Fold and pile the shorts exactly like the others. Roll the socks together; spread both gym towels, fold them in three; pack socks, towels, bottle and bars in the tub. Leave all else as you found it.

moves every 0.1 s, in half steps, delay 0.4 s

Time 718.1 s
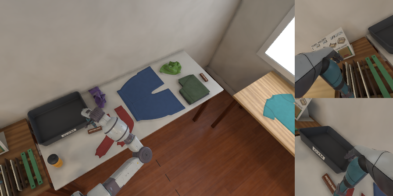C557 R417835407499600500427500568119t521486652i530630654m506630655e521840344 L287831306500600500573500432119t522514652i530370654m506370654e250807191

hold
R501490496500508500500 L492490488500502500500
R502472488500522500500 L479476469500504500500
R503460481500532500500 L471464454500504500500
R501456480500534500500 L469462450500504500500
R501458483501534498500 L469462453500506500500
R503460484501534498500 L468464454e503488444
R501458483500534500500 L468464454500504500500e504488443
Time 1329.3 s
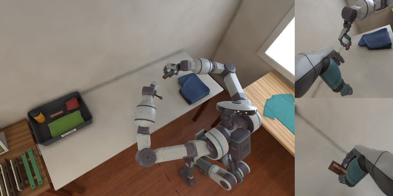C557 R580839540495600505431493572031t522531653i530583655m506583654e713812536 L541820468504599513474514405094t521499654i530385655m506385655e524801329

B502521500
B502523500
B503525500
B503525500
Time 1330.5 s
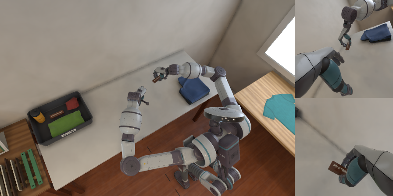C557 R554839526495600505431493572031t521531653i530582655m506583654e687812523 L516820455504599513474514405094t521499654i530385655m506385655e499801315

Rt501514497i499491498 B504535500
Rt501516497i499490498 B504535500
B504536500
B503537501
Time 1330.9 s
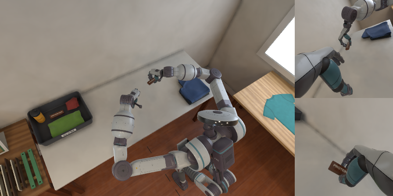C557 R542839519495600505431493572031t521531653i530582654m505583654e675812516 L503820448504599513474514405094t521499654i530385655m506385655e487801308

Rt501513497i500491498 B503538501
Rt501512497 B504538500
Rt501511498i500492498 B504539500
Rt501510498m500497499 B504540500
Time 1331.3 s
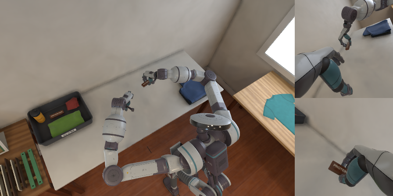C557 R528839512495600505431493572031t521531653i530582655m505583654e662812509 L490820441504599513474514404094t521499654i530385655m506385655e473801301

Ri500493498 B504540500
B504540500
B504541501
B504542501
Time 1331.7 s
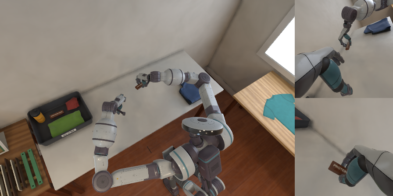C557 R514839504495600505431493572031t521531653i530582655m505583654e647812501 L475820433504599513474514404094t521499654i530385655m506385655e459801293

R500500500 B504542500
B504542500
B504542500
B505542501
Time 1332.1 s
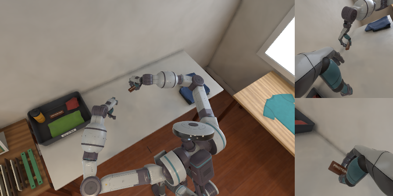C557 R498839496495600505431493572032t521531653i530582654m505583654e631812493 L460820424504599513474514404094t521499654i530385655m506385655e443801285

B505542501
B504542500
B504542500
B504542500
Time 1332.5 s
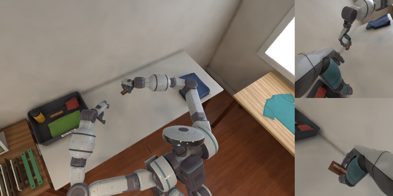C557 R482839487495600505431493572032t521531653i530582654m505583654e615812484 L444820415504599513474514404094t521499654i530385655m506385655e428801276

B504542501
Rt502511497 B504541500
B504541500
B504541500
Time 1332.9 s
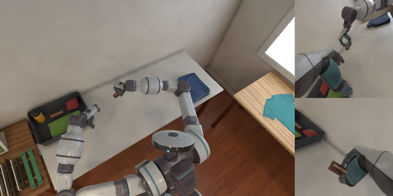C557 R466839478495600505431493572032t521531653i530582654m505583654e599812476 L428820407504599513474514404094t521499654i530385655m506385655e412801267

Rt502513497i500491498m501496499 B504541501
Rt502515497i500490498 B504540501
Rt502516497m500495499 B504540500
Ri499489497m500495498 B504539500
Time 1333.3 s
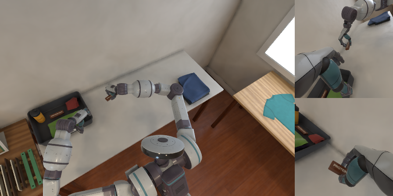C557 R450839470495600505431493572032t522531653i530583655m505583654e584812467 L412820398504599513474514404094t521499654i530385655m506385655e396801259

Rt501515497 B504539500
Rt501513497i499490497 B504538501
Rt501513497i500491498m500496499 B504538500
Rt501512497i500492498m500497499 B504537500
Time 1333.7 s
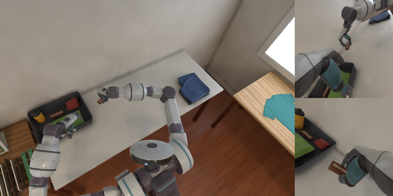C557 R435839461495600505431493572031t522531653i530583655m506583654e568812459 L397820389504599513474514404094t521499654i530385655m506385655e381801250

B503536500
B503535501
B503534501
B504533500
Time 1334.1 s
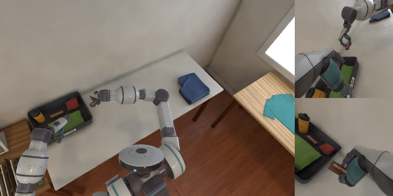C557 R420839453495600505431493572031t522531653i530582655m506583654e553812451 L382820381504599513475514404094t521499654i530385655m506385655e366801242

B503532500
Rt501513497m500496499 B503531500
B503530500
B503530500
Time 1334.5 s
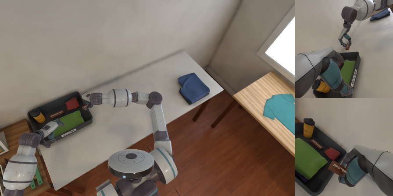C557 R406839446495600505431493572031t522531653i530582655m506583654e540812444 L369820374504599514475514404094t521499654i530385655m506385655e353801234

B503529500
B503527501
B503525501
B502524500
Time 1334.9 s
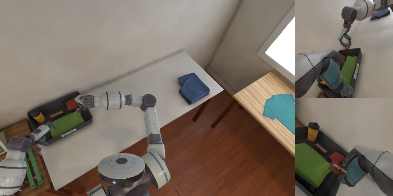C557 R395839439495600505431493572031t522531653i530582655m506583654e528812437 L357820367504599513475514404094t521499654i530385655m506385655e341801228

B502524500
B502523500
B502521500
B502519500
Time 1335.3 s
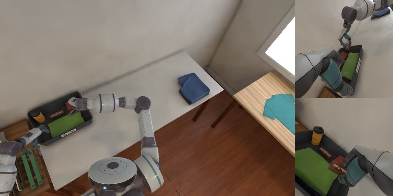C557 R384839433495600505430493572031t522531653i530582655m506583654e517812432 L346820361504599514475514404094t521499654i530385655m506385655e331801222

B502518500
B502517500
B502515500
B501514500
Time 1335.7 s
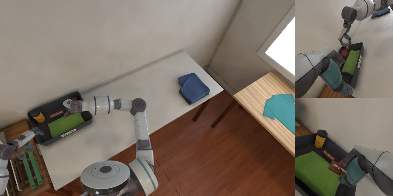C557 R376839429495600505431493572031t522531653i530582655m505583654e509812427 L339820357504599514475514404094t521499654i530385655m506385655e323801217

B501512500
B501511500
B501509501
B501508500
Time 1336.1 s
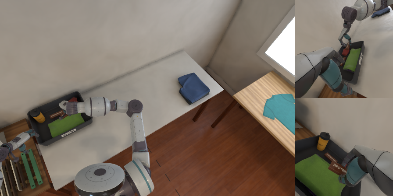C557 R369839425495600505431493572031t522531653i530582655m505583654e502812424 L331820353504599514475514404094t521499654i530385655m506385655e316801214

B501507500
B500505500
B500504500
hold
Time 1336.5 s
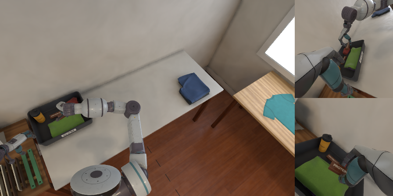C557 R365839423495600505430493572031t522531653i530582655m505583654e498812421 L327820351504599514475514404094t521499654i530385655m506385655e312801211

hold
hold
hold
hold
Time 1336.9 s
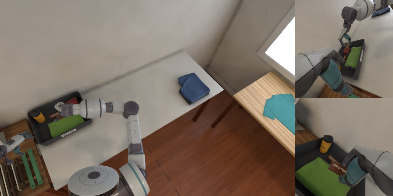C557 R363839422495600505430493572031t522531653i530582655m505583654e496812420 L325820350504599513475514404094t521499654i530385655m506385655e310801210

hold
R490502505500502500500
R482506511500504500500
R472512518500506500500
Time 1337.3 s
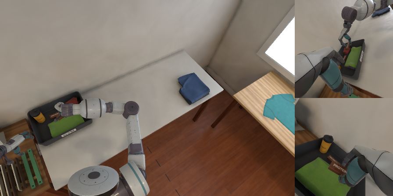C557 R363839422495600505431493572031t522531653i530582655m505583654e496812420 L325820350504599513475514404094t521499654i530385655m506385655e310801210

R464518524500508500500
R455522528500510500500
R450526531503512500500t500513497e451504490
R450530534503512500500e449504488
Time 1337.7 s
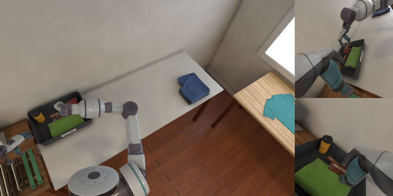C557 R360840423495600505432493573031t522531653i530582655m505583654e494812420 L325820350503599513475514404094t521499654i530385655m506385655e310801210

R451530532502512501500e452508488
R454534529502512501500e451512487
R454536529502512501500e449512486
R453538531502508501500
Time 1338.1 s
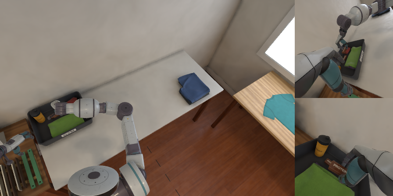C557 R350845430496600505438494578031t522531653i530582655m505583654e485813418 L325820350503599513475514404094t521499654i530385655m506385655e310801210

R453540531503504500500
R458544527
R469548521
R484548513
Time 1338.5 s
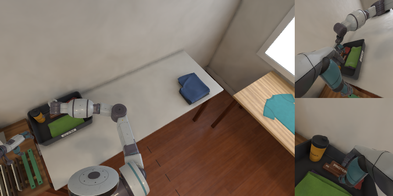C557 R340852436496600505445494583031t521531653i530582655m505583654e474815415 L325820350503599513475514404094t521499654i530385655m506385655e310801210

R495546503e498520499
R500538500e504514501
R501528498
R501516498
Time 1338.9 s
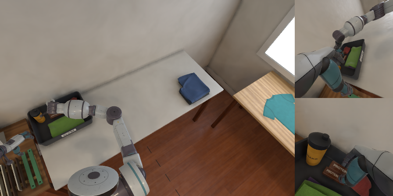C557 R332862441497600506445494584031t521531653i530582655m505583654e465820412 L325820350504599513475514404094t521499654i530385655m506385655e310801210

hold
hold
R500498500
R500500500
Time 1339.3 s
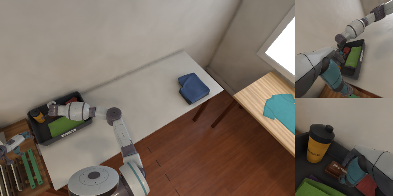C557 R332870441497600506445493584031t521531653i530582655m505583654e465824411 L325820350504599513475514404094t521499654i530385655m506385655e310801210

R497506497
R497510495
R498512496500498500500
R500510500
R500510500
R500508500
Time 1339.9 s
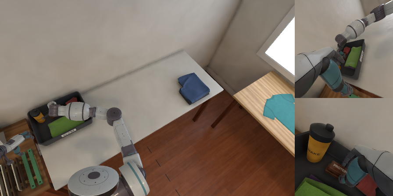C557 R332870441496600506445493584031t521531653i530582655m505583654e465825411 L325820350504599513475514404094t521499654i530385655m506385655e310801210

R500506500
R500504500
hold
hold
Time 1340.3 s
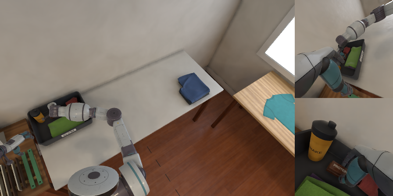C557 R332873441496600506445493583031t521531653i530582655m505583654e465826411 L325820350504599513475514404094t521499654i530385655m506385655e310801210

hold
R500502500
hold
R500502500
